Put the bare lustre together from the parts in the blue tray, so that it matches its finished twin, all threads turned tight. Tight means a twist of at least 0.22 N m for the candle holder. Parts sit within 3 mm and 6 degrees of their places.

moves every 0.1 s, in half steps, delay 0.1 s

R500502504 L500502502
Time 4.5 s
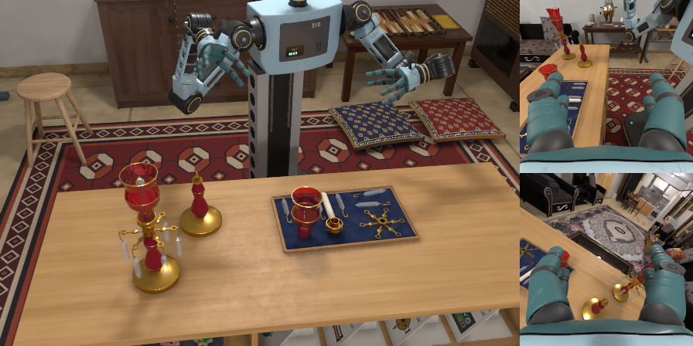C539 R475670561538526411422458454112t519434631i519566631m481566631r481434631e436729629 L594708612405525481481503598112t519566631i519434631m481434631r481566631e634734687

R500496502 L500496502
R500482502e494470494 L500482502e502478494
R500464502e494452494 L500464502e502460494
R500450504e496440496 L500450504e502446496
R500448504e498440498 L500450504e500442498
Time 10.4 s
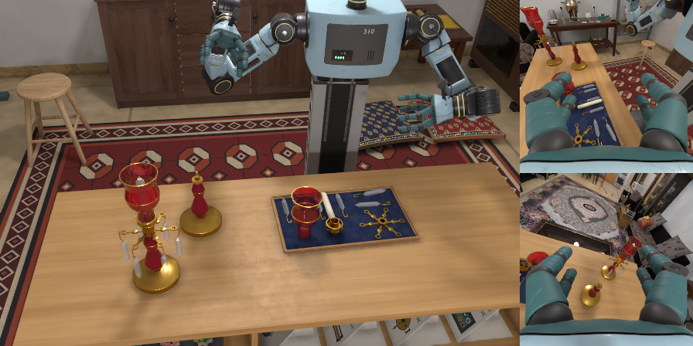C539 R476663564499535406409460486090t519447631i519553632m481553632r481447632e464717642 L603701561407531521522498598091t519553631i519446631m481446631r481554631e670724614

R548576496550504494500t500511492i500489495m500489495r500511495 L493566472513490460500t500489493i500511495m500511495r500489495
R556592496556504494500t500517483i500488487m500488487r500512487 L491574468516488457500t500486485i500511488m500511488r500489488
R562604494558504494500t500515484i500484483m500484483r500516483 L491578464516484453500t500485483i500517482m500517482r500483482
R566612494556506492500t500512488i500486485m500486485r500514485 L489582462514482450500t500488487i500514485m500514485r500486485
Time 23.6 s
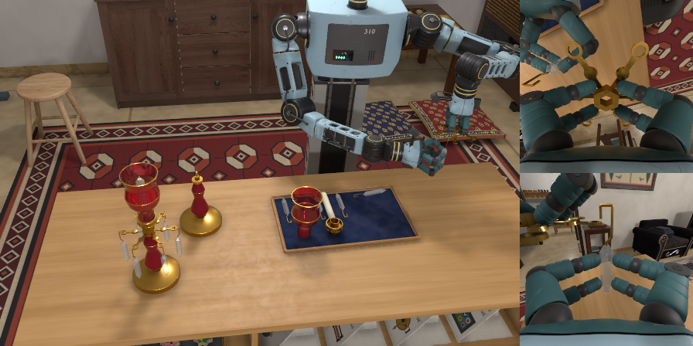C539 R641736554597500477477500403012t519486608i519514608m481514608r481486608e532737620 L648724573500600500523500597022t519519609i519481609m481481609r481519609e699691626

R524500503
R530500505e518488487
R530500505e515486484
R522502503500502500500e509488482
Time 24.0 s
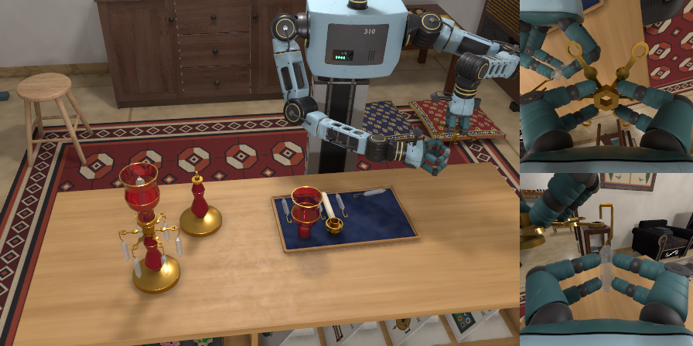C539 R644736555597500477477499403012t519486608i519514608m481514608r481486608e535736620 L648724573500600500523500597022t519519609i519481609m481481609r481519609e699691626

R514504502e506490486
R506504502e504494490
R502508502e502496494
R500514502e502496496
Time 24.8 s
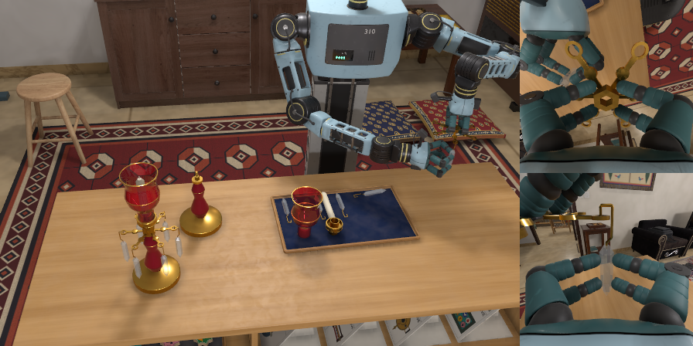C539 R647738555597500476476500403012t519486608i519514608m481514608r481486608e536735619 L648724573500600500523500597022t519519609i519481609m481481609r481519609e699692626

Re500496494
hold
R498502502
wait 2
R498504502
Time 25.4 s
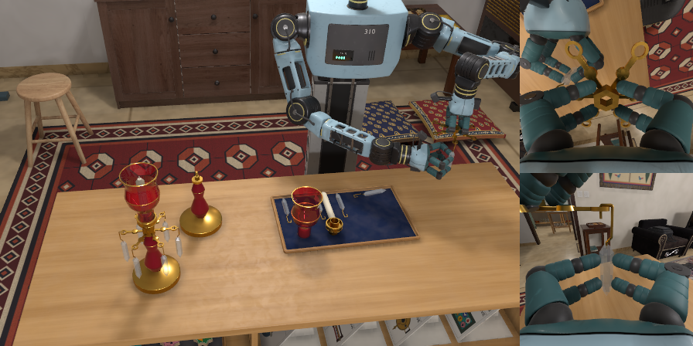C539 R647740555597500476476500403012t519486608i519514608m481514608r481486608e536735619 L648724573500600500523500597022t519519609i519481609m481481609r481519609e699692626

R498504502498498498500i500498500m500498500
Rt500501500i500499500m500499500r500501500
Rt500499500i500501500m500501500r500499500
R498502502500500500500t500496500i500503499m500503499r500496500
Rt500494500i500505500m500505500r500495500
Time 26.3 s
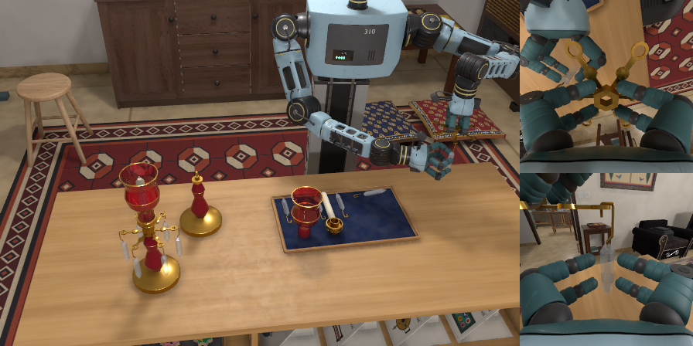C539 R647740555597500477477499403024t519480609i519520609m481520609r481480609e537735619 L648724573500600500523500597022t519519609i519481609m481481609r481519609e699692626

R480502505
R460502509502500502500
R433502514512500510500
R413506515523500521500e370476445
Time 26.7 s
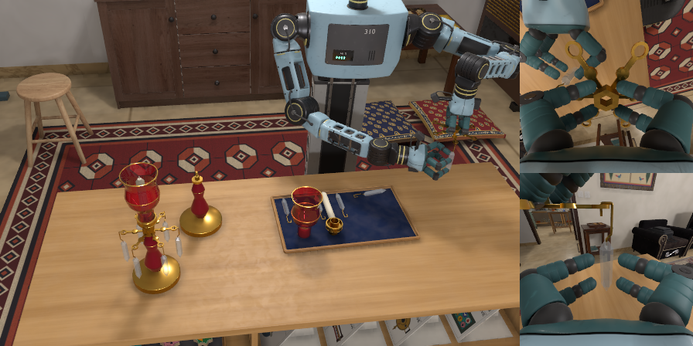C539 R645740555597500476476499403025t519479609i519521608m481521609r481479609e534736619 L648724573500600500523500597022t519519609i519481609m481481609r481519609e699692626

R399512517539502531500e352450427
R391518514551506540500e364444437
R388526508556512546500 L498500502500496500500
R384528504558516550500t500503500i500497500m500498500r500503500 L500500502500492500500
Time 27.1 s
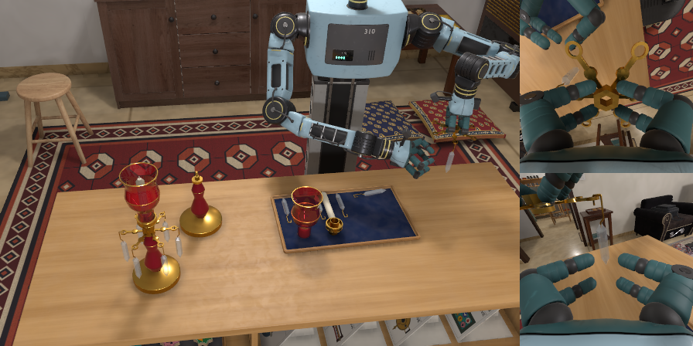C539 R631741558596518477475512404025t519479609i519521608m481521609r481479609e513731611 L648724573500600500523500597022t519519609i519481609m481481609r481519609e699692626

R384532500558522554500t500501499i500498499m500498499r500503499 L500500504500486500500
R382534498558526554500t500502500i500498500m500498500r500503500 L500500502498482500500
R384536496556530556500t500501500i500498500m500498499r500502499 L498500502498476500500
R384540496554532556500t500501501i500499501m500499501r500501501 L498498502498470500500
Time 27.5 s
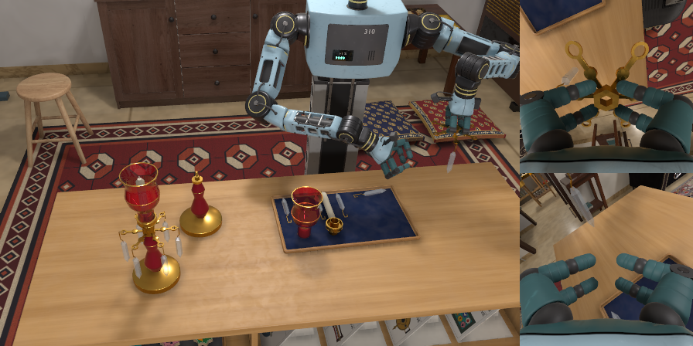C539 R613747559584549479460533414022t519481608i519519608m481519608r481481608e501726609 L648724573500600500517500599022t519519609i519481609m481481609r481519609e699692626

R386542496550534558500t500501500i500498500m500498500r500502500e475458473 L498498504500464500500
R388544498548538558500t500500501i500500501m500500501r500500501e483458473 L498498504500460500500
R390546498544540560500 L498500502500456500500
R392548496542544559500 L498500502498452500500
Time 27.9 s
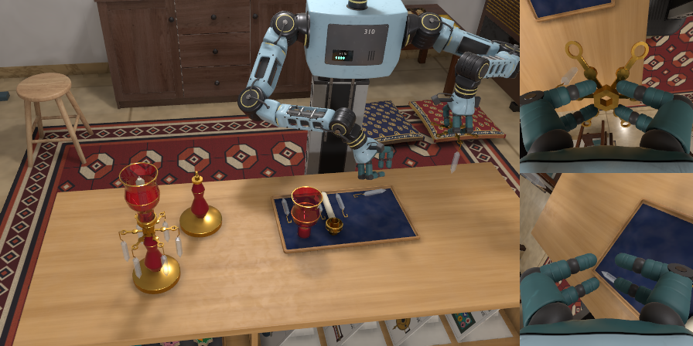C539 R595754558562577484435539434019t519482609i519517609m481517609r481483609e495721606 L648724573500600500499500600022t519519609i519481609m481481609r481519609e699692626

R394554496538546561500 L498500502498450500500
R398558496534546561500 L500498502498448500500
R408562497528546561500 L500498502500448500500
R420568499522544559500 L500498502500450500500
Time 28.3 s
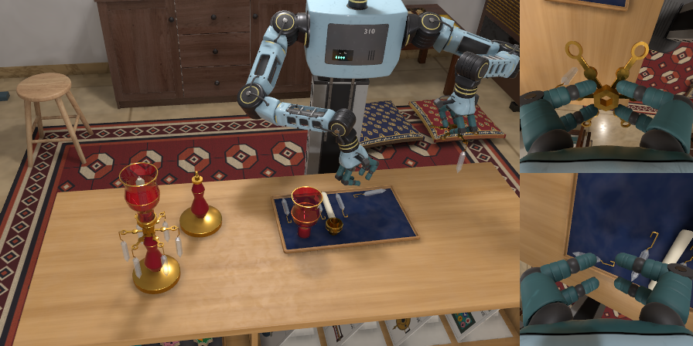C539 R578763558532594492412526460020t519482609i519518609m481518609r481482609e496717603 L648724573500600499472501596022t519519609i519481609m481481609r481519609e699691626

R444568500516536547500 L498498504500452500500
R466566501511526534500 L498500504498456500500
R484548501505514520500 L498500504498460500500
R494528502 L498500502498464500500
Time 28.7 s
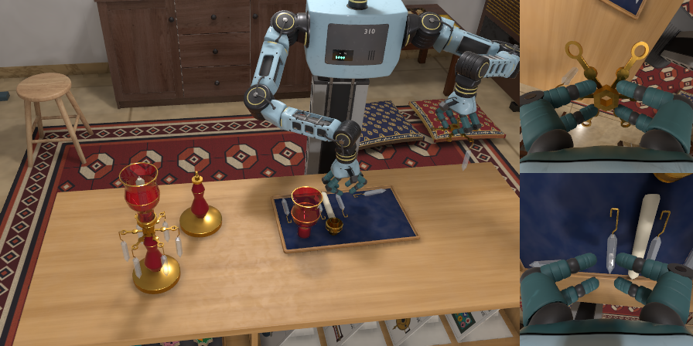C539 R567774557504600499402504482020t519482609i519518609m481518609r481482609e501717601 L648724573500600499447500585022t519519609i519481609m481481609r481519609e699691626

L498498502500468500500
L498498502500474500500
L498500502500480500500
L498500502500486500500
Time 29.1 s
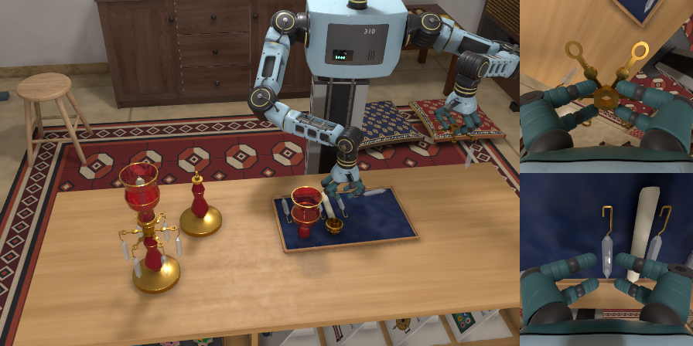C539 R566777557500600500401500484020t519482609i519518609m481518609r481482609e503718601 L648723573500600499432501574022t519519609i519481609m481481609r481519609e699692626

L498500502500490500500
hold
hold
hold
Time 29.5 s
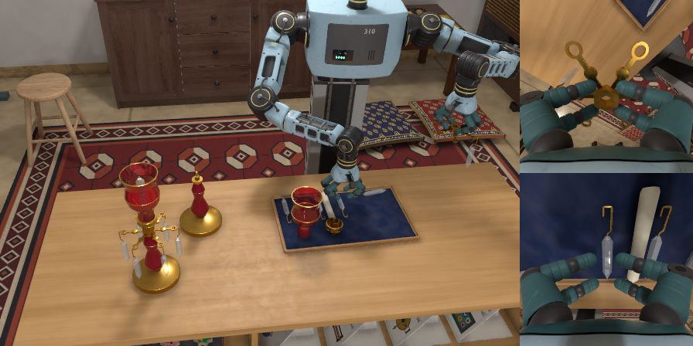C539 R566777557500600499401500484020t519482609i519518609m481518609r481482609e503718601 L648723573500600499428500569022t519519609i519481609m481481609r481519609e699692626

hold
R498518502
R496536504500502500500
R496546504e506504500
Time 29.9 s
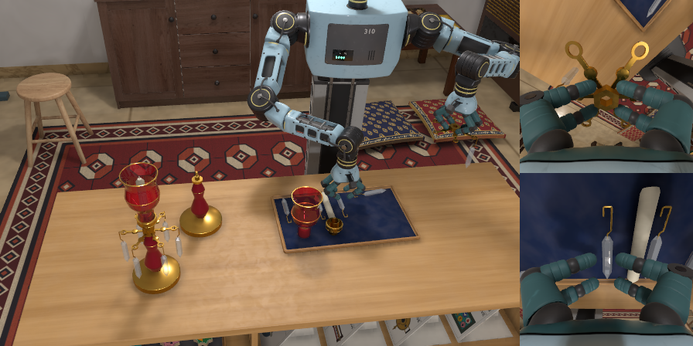C539 R566777557500600499401500484020t519482609i519518609m481518609r481482609e503718601 L648723573500600499427500569022t519519609i519481609m481481609r481519609e699692626

R498542502e506504500
R504532502500500500500
R510522502
R516516505
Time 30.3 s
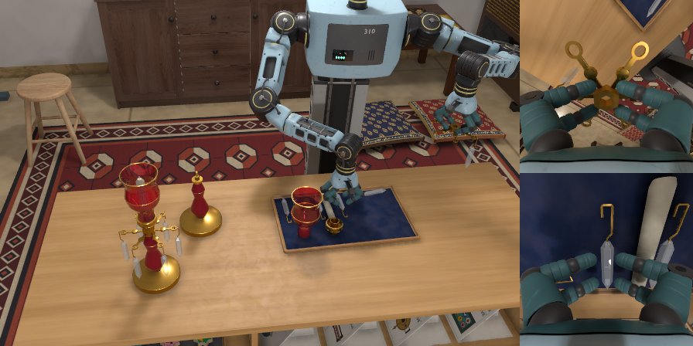C539 R566784558500600500401500485020t519482609i519518609m481518609r481482609e504719602 L648723573500600499427500569022t519519609i519481609m481481609r481519609e699692626

R516514505 Lt500493496i500513490
R512512504
R506510502
R502508502
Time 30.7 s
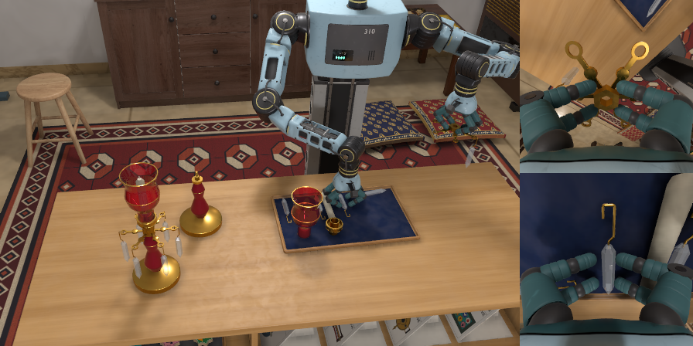C539 R569786558500600500401500485020t519482609i519518609m481518609r481482609e507720601 L648723573500600499427500569022t519519609i519481609m481481609r481519609e699692626

Rr500499500
hold
Rt500505500i500495500m500495500r500504500
hold
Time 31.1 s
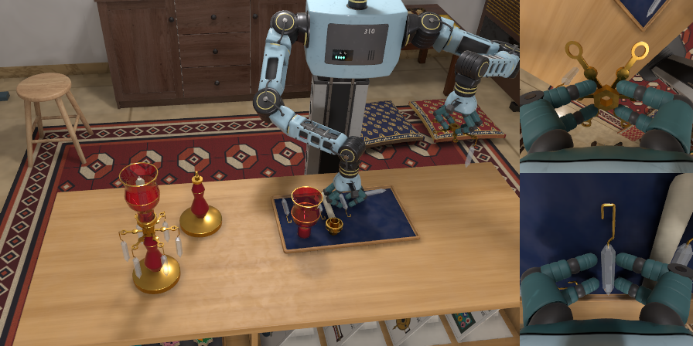C539 R569786558500600500401500485019t519482609i519518609m481518609r481483609e507720602 L648723573500600499427501569022t519519609i519481609m481481609r481519609e699692626

Rt500505500i500495500r500504500
Rt500499500i500501500m500500501
Rt500501499i500498499m500498499r500502499
Rt500502499i500496498m500496498r500503498
Ri500496498
Rt500502499m500497498
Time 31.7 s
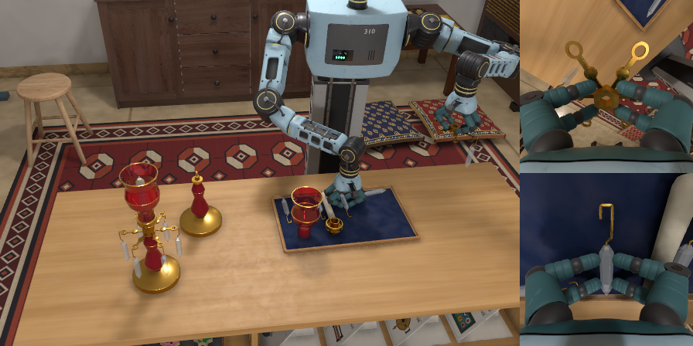C539 R569786558500600500401500485011t519486608i519514608m481514608r481486608e507720601 L648723573500600499427500569022t519519609i519481609m481481609r481519609e699692626

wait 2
R498492502
R498478502500500498500
R498456502498494492500
R502440504495488484500
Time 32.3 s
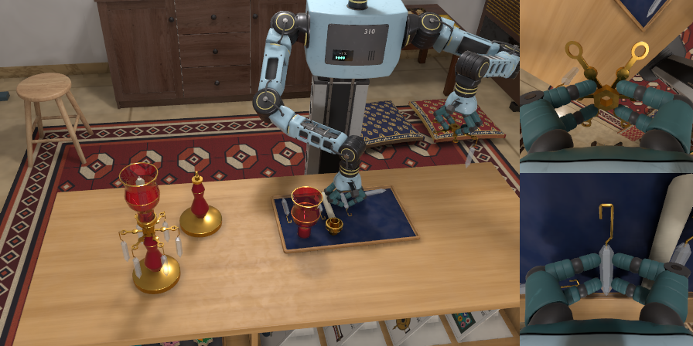C539 R569785558500600500401500485011t519486608i519514608m481514608r481486608e507720601 L648724573500600499427500569022t519519609i519481609m481481609r481519609e699692626

R510426504491478472500
R524418505485468461500
R542412505480462451500e444484510
R558408504476458445500
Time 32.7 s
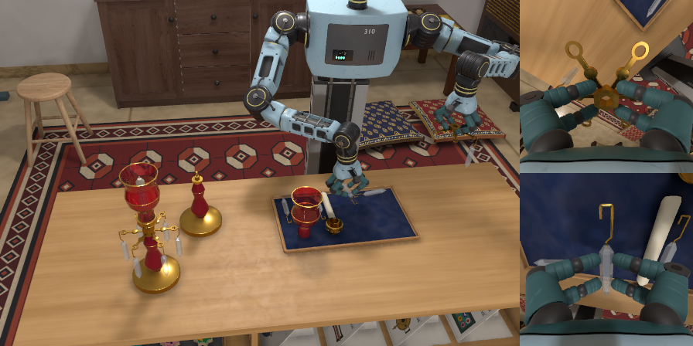C539 R572773558516599495405514472011t519486608i519514608m481514608r481486608e500718602 L648723573500600499427500569022t519519609i519481609m481481609r481519609e699692626

R572410506470456443500
R580414505466456443500
R588422505462458443500
R594428503458460445500
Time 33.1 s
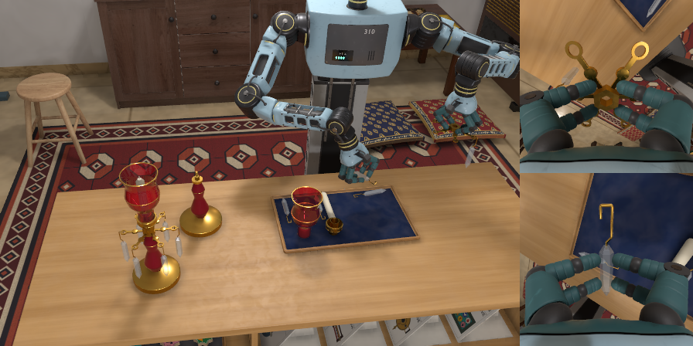C539 R584758559546588487422533447011t519486608i519514608m481514608r481486608e493718605 L648723573500600499427500569022t519519609i519481609m481481609r481519609e699692626

R600434503454462444500
R602438504452466444500
R604444502448468444500
R608448500446472444500e536528509
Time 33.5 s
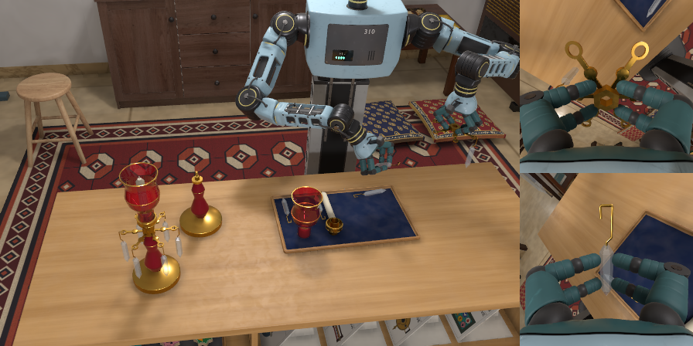C539 R600747559572566481446537425011t519486608i519514608m481514608r481486608e494721607 L648723573500600499427500569022t519519609i519481609m481481609r481519609e699692626

R610454498444476446500e546528506
R614458496442480446500e556524500
R612464496442484448500
R610472494442488450500
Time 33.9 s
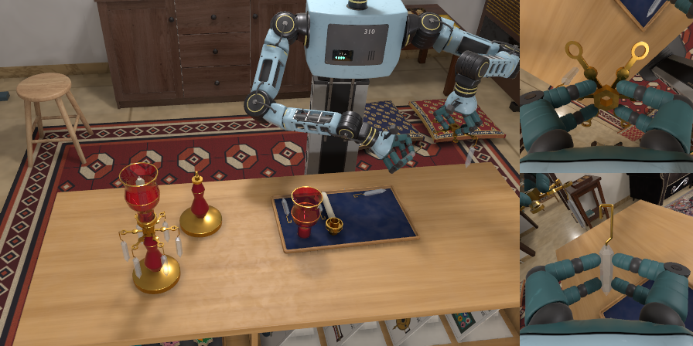C539 R618739558590536477467525409011t519486608i519514608m481514608r481486608e501725608 L648723573500600499427501569022t519519609i519481609m481481609r481519609e699692626

R598480489447492456500
R585490485453498462500
R569498484467502473500
R557502486479502481500
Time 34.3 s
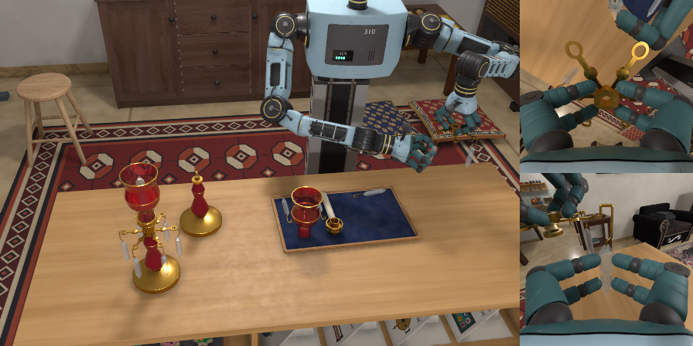C539 R634735556597508476476505403011t519486608i519514608m481514608r481486608e514730609 L648723573500600499427501569022t519519609i519481609m481481609r481519609e699692626

R536502491
hold
hold
hold
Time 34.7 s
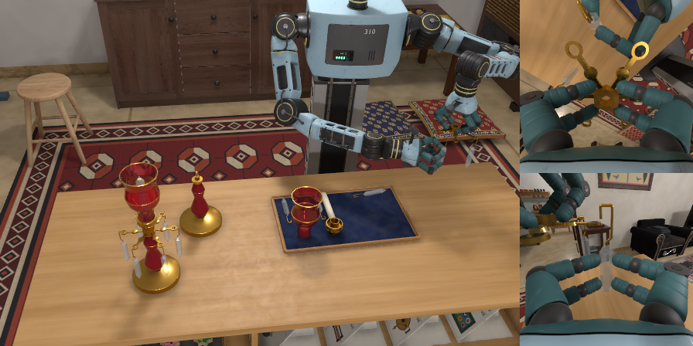C539 R640735554597501475475500403011t519486608i519514608m481514608r481486608e526734615 L648723573500600499427500569022t519519609i519481609m481481609r481519609e699692626

R500502502
hold
hold
R510502502500500498500
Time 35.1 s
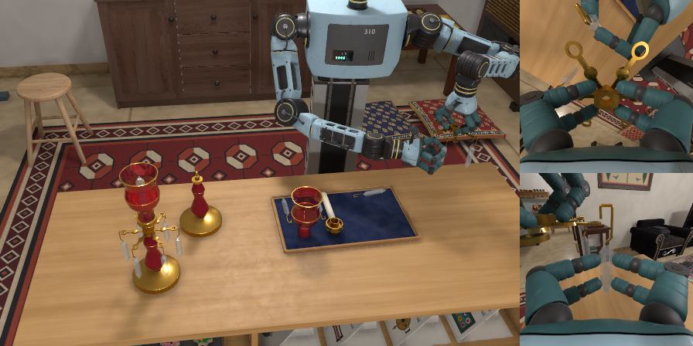C539 R640735554597501475475500403011t519486608i519514608m481514608r481486608e526734615 L648723573500600499427500569022t519519609i519481609m481481609r481519609e699692626

R522502503498500498500
R530504503498500496500
R532502503496500496500
R528504503
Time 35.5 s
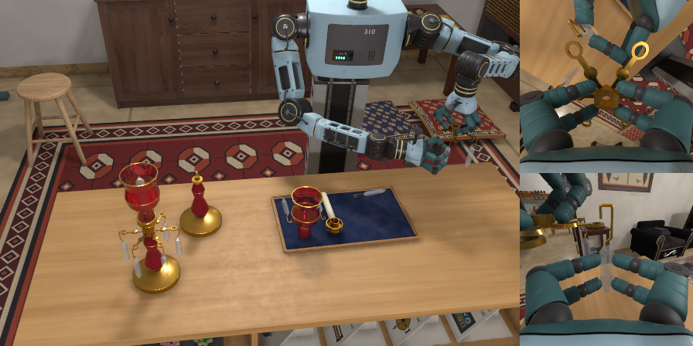C539 R644735555597499475475500403011t519486608i519514608m481514608r481486608e530734616 L648723573500600499427500569022t519519609i519481609m481481609r481519609e699692626

R520502503498500498500
R512504502
R506506502
R502512502
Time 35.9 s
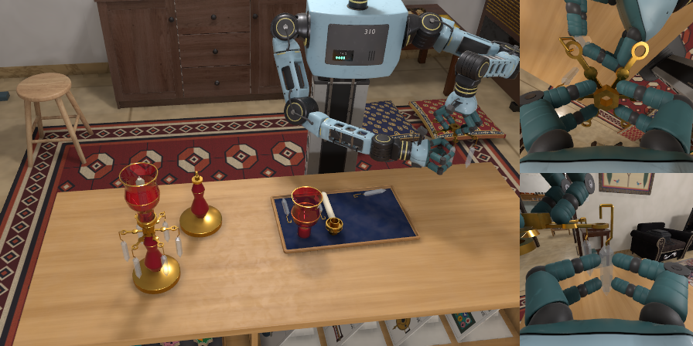C539 R647735555597498475475499403011t519486608i519514608m481514608r481486608e534734617 L648723573500600499427500569022t519519609i519481609m481481609r481519609e699692626

R498518502
R498518500
R498516500
R498514502
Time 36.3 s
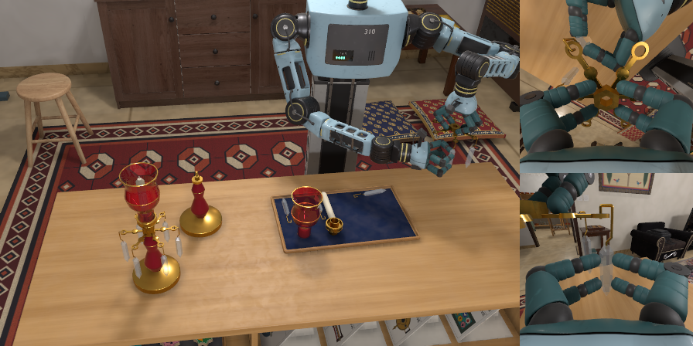C539 R647737555597498475475499403011t519486608i519514608m481514608r481486608e536735618 L648723573500600499427500569022t519519609i519481609m481481609r481519609e699692626

hold
R498508502
hold
L498500502498500500500
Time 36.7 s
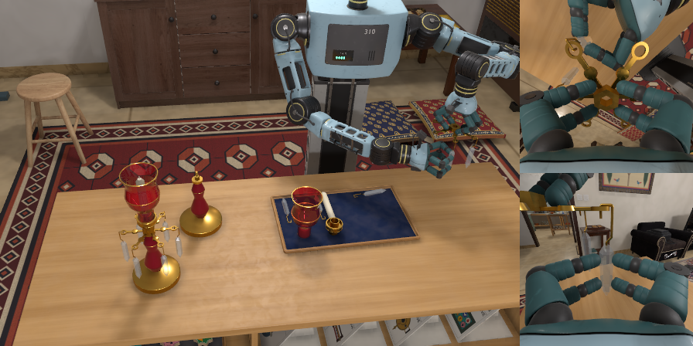C539 R647739555597498475475499403011t519486608i519514608m481514608r481486608e536735619 L648724573500600500427500569022t519519609i519481609m481481609r481519609e699692626

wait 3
Rt500501499i500498499m500499499r500502499
Rt500499500i500499500m500501500r500501500
Rt500498500i500502500m500502500r500498500
Rt500496500i500505500m500504500r500495500
